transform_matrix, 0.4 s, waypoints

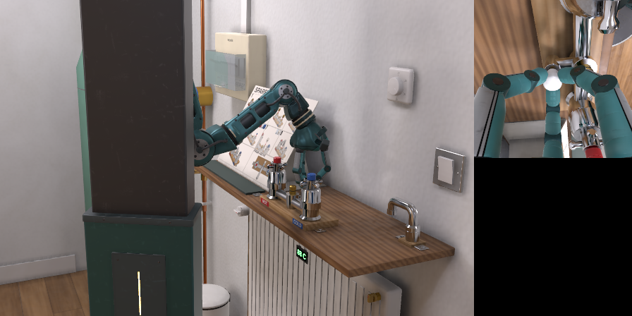R 203 -350 1033, 0 0 -100, 10 99 0, 15, tips 0 -16 152, 13 8 152, -14 8 152. Base. Camera -1248 -334 1458, 96 11 -24, 12 -99 0
matrix: -0.995 0.100 -0.001 0.203 0.100 0.995 0.002 -0.350 0.001 0.002 -1.000 1.033; gripper: 0.015; thumb: 0.000 -0.016 0.152; index: 0.013 0.008 0.152; middle: -0.014 0.008 0.152
base: 0.000 0.000 0.000

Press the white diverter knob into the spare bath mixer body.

matrix: -0.995 0.101 -0.001 0.203 0.101 0.995 0.002 -0.350 0.001 0.002 -1.000 1.025; gripper: 0.014; thumb: 0.000 0.008 0.136; index: -0.017 -0.010 0.128; middle: 0.017 -0.010 0.128
